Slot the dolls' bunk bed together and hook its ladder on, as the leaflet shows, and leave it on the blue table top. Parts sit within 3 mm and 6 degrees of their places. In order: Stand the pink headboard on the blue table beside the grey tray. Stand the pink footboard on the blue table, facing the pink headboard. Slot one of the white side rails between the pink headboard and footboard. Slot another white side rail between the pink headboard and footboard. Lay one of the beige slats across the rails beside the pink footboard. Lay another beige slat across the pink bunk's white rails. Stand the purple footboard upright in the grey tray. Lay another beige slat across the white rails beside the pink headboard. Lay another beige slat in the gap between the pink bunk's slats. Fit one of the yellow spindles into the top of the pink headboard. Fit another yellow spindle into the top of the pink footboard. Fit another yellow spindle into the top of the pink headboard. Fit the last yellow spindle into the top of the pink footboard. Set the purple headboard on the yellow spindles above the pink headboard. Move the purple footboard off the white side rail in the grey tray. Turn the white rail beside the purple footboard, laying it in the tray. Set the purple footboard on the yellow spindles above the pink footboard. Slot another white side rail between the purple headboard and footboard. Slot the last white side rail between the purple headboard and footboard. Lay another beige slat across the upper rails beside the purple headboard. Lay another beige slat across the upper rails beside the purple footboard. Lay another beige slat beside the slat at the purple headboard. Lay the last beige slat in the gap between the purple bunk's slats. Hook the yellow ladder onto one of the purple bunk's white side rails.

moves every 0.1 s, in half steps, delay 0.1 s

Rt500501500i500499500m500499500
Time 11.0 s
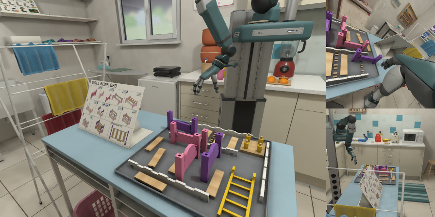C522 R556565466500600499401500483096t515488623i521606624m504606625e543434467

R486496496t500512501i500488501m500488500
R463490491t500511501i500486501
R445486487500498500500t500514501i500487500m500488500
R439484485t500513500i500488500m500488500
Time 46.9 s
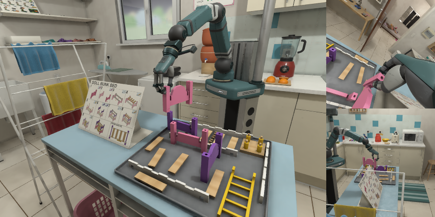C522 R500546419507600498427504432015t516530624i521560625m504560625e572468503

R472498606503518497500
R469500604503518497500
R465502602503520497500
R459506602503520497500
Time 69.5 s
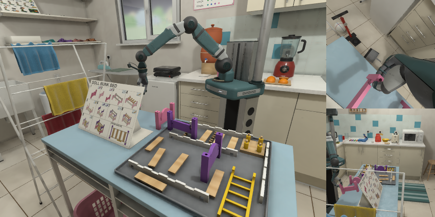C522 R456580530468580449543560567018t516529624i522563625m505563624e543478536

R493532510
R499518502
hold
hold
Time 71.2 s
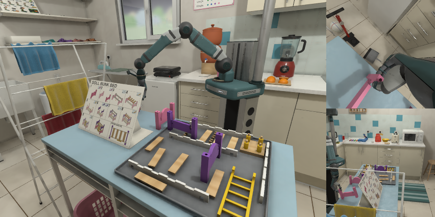C522 R454591533468580450545560567019t516529624i522563625m505563624e536485537

Rt500496500i500505500m500505500
Rt499491500i500511500m500512500
Rt499491500i499512500m500512500
Rt499494500i499507500m500507500
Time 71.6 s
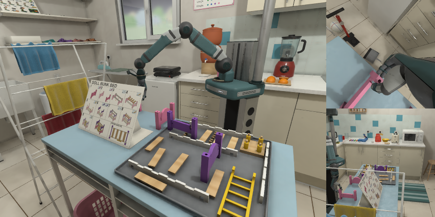C522 R454591533468580450545560567032t516523624i522569625m505569625e536485537

Rt500499500i500502500m500501500
Rt500501500i500499500
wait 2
R500484500
R500466500
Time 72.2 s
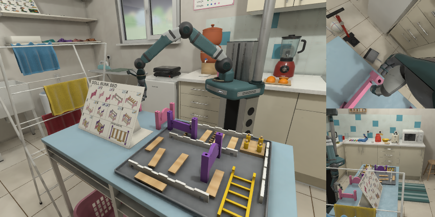C522 R454591533468580450545560567042t515518624i521576625m504576625e537485537

R500454500
R502454501
R500462500
R500474500
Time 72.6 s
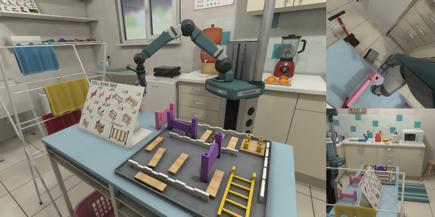C522 R454581533468580450545560566042t515518624i521576625m504575625e540481537

R500486500
hold
hold
hold
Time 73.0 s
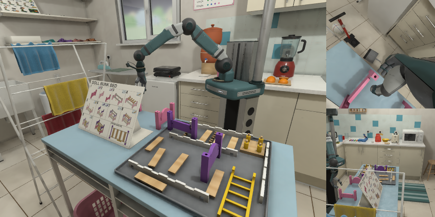C522 R454579533468580450545560567042t515518624i521576625m504575625e541480537

Rt500499501i500501501m500499500
Rt500493501i499509502m500489495
Rt500482501i497519501m500473478
Rt500475499i495523499m501472463
Rt500477498i495520497m503482460
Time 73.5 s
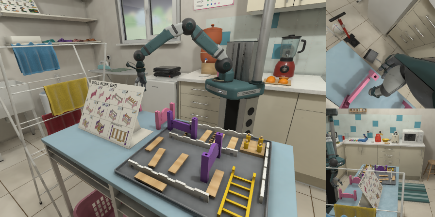C522 R454579533468580450545560567051t515506626i519590627m502555610e541480537

Rm502494473
Rm500499488
Rm500500495
Rm500500498
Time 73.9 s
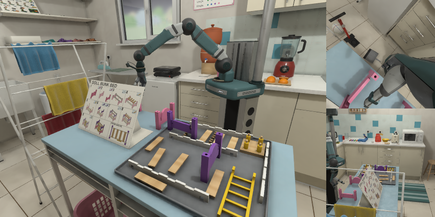C522 R454579533468580450545560567071t515488623i515604624m506544576e541480537

hold
hold
R512498488499492502500t500506501i500497501
R524498475500482504500t500516501i500488501
R535496465499474506500t500515501i500488501
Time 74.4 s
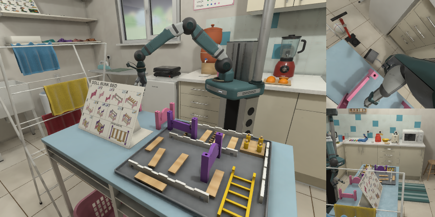C522 R456579531469580448541560568067t515492624i515603625m506544575e542479537

R542496457499468506500t500512500i500489500
R546496454501466507500t500512500i500489500
R546496452501464509500t500514500i500488500
R546496454501464509500t500513500i500489500
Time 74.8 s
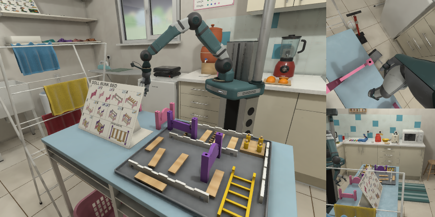C522 R465578521478579442520562576040t515509624i515586626m506544575e549473534

R544496453501464507500t500511500i500489500
R541496454501466507500t500509500i500488500
R544496453501466509500t500508500i500487500
R544496453502464510500t500509500i500494500
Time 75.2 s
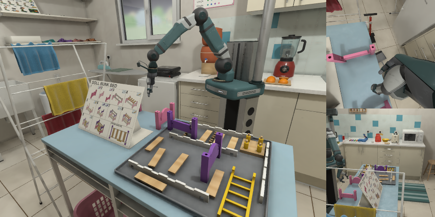C522 R477577510490578438492561579017t515524625i515569626m506544575e559467530

R541494454503464508500t500503500i500494500
R541496454503464508500t500504500
R542496453503464508500t500503499i500494499m500500499
R542496453503466508500t501513497i502486496m500500497
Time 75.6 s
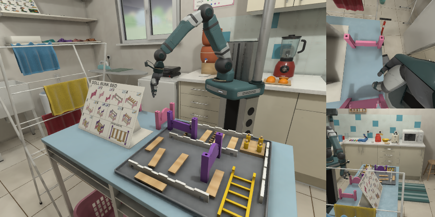C522 R486576500502579439466558574009t515529624i515563626m506544574e566464528

R539496454503466508500t500501500i500499500m500499500
R539498454502464510500m500500501
R539498454502464510500i499507502
R537496453503466508500
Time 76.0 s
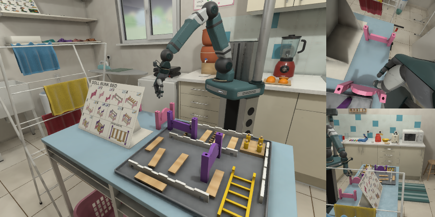C522 R494576492512580442446554565005t515532624i516561625m506544574e570462527

R537498453503466508500
R538498451502466510500
R538498451502464510500
R536498452502464510500
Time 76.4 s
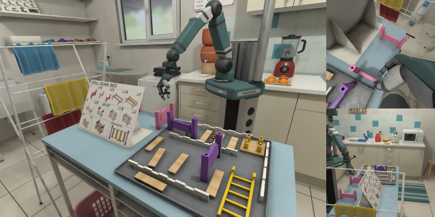C522 R503575482521583448427549549007t515531624i516562626m506544574e575460525

R536500452502466510500
R536500452502466510500
R536500450502466510500
R535500449502466510500
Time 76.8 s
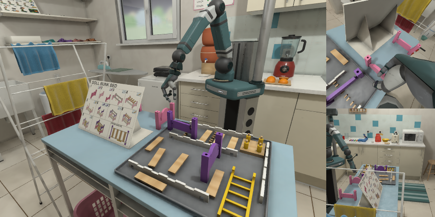C522 R510575472527586456414542528007t515531624i516562626m506544574e578460524

R535502449502466510500
R535502449502466510500
R535502449502466510500
R533504449502466512500
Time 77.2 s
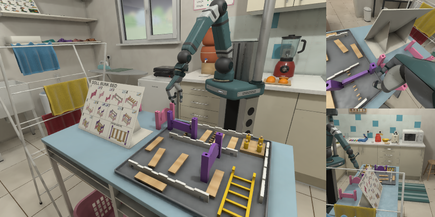C522 R517576462531589466406534505007t515531624i516562626m506544574e580459521

R531504448502466512500
R531504448502466512500
R531506448502466512500
R532508446501466513500
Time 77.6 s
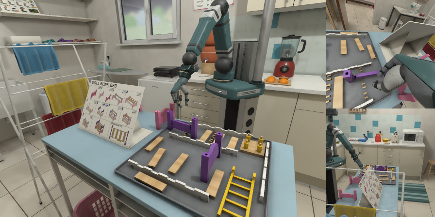C522 R524577452530592476405526480007t515531624i516562626m506544574e580460518

R531508443501466513500
R529508443501466513500
R527512442501466513500
R526514439501466513500
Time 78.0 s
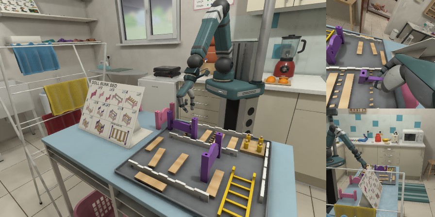C522 R529579440526595485412517456007t515531624i516562626m506544574e580462512

R523516436501468513500
R521518435500468515500
R519522434500468515500
R520528432500468515500
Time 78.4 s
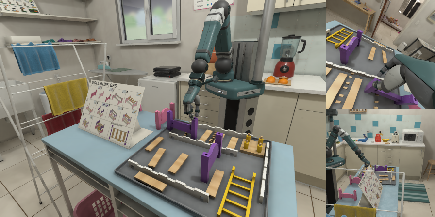C522 R533583427518598492424508435007t515531624i516562626m506544574e578465504

R520542437500470515500t500501500
R516570448501476513500
R510588465501482509500t493495502
R503568482t494494502
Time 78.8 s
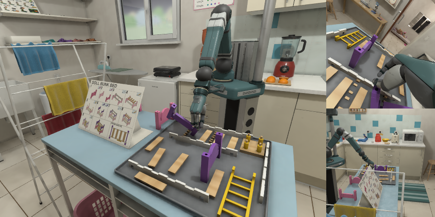C522 R536592414509600496439502421004t517534624i516562626m506544574e576471494

R503540497497498503500t499498500
R504520502
hold
R500500500500500500500
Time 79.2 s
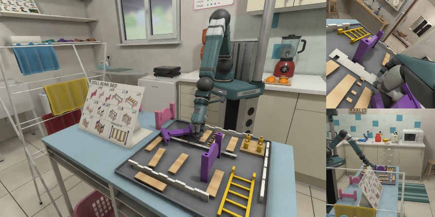C522 R537600413507600495441500419007t515531624i516562626m506544574e573477487

hold
R497500497
R484500480
R468498463497500501500
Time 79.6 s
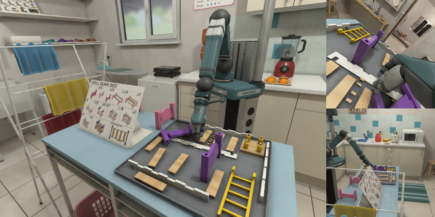C522 R535600411507600495441500419008t515530624i516562626m506544574e572478486

R450500444497502503500
R438498430496502505500
R434498424496500505500
R434498424496500505500
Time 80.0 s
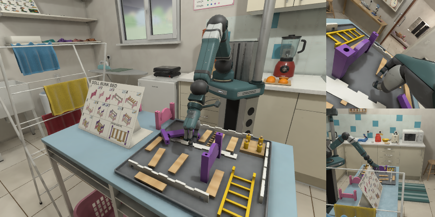C522 R525600399505600493440497420008t515530624i516562626m506544574e569484482

R433498423496502505500
R431498423494502504500
R431498423493500506500
R433498423495500507500
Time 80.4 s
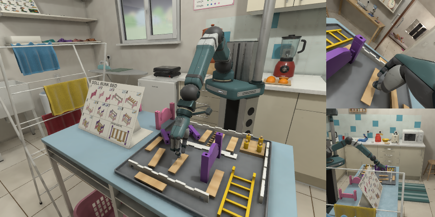C522 R510600381502600490440494421008t515530624i516562626m506544574e563497474

R435498427496500505500
R443500434496500505500
R458500452494500504500
R470498468
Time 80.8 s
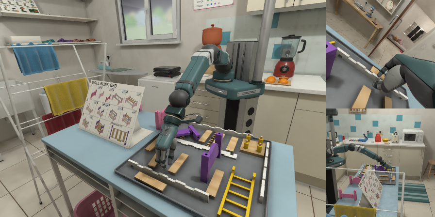C522 R497599366499599488440490421008t515530624i516562626m506544574e557517468

R484498482497500503500
hold
hold
hold
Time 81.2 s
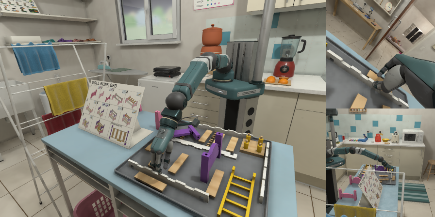C522 R494599363498599487440488421008t515530624i516562626m506544574e556526466

R500516500
R500532500
R500534500
R499524502
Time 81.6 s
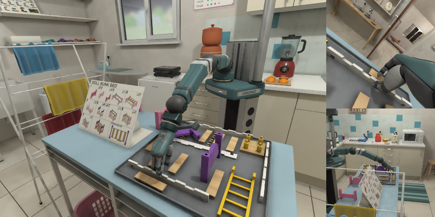C522 R494604363498599487440488421008t515530624i516562626m506544574e555528466

hold
hold
hold
Rt500505500i500494500
hold
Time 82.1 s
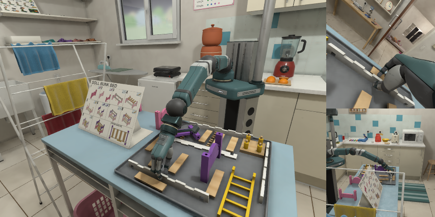C522 R494606363498599486440488421006t515531624i516561626m506544574e555530466

Ri501494500
Rt500504500i501493500
Rt500504500
Rt500501500i500497499
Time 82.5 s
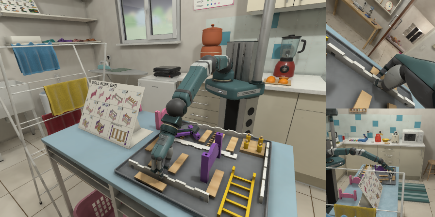C522 R494606363498599486440488421000t515535624i516556626m506544574e555530466

R500502500t501504498i501494497m500500499
Rt501509497i502490496m500500497
Rt501511496i502489496
Rm500500497
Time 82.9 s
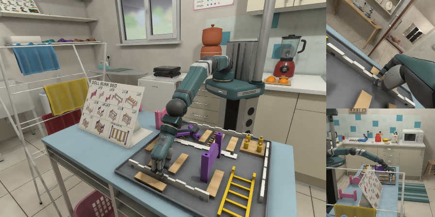C522 R494606363498599486440488421000t515536624i517554625m506544573e555530466

Rm500500497
Rm500500497
Rm500500497
hold
Rm500500497
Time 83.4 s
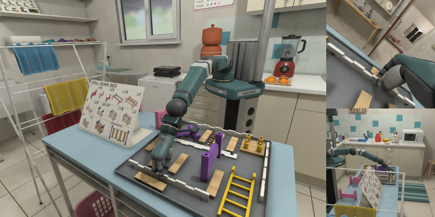C522 R494606363498599486440488421000t515536624i516554626m506544568e555530466

Rt502509497
hold
hold
Rt501510497
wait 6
R500476500
R500450500
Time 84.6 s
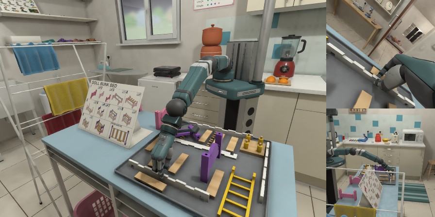C522 R494606363498599487440488421000t515536624i517554626m506544566e555530466

R502428501
R500416504
R497410516502500501500
R493408532503500503500
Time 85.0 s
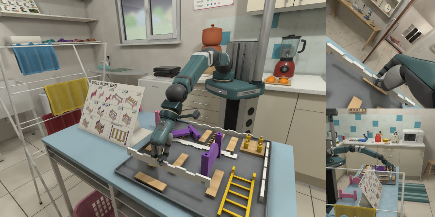C522 R494589364497599486440488421000t515536624i517554626m506544566e556521467

R491414553502498505500
R489424567503498508500
R486434579505498509500
R484442584507498509500
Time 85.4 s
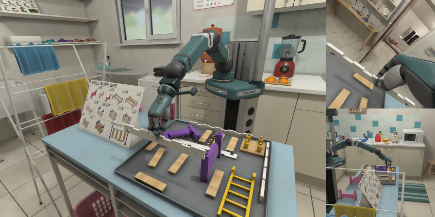C522 R492572376493599488442486420000t515536624i517554626m506544566e558500475

R483446586507498509500
R482448588507498509500
R482450588507500509500
R481450590508500508500
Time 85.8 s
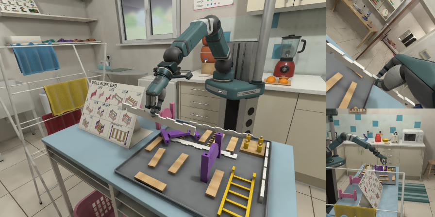C522 R488560395485599492444485419000t515536624i517554626m506544566e561484487

R481450590509500508500
R481450592509500510500
R480452594509500510500
R480456594509502508500
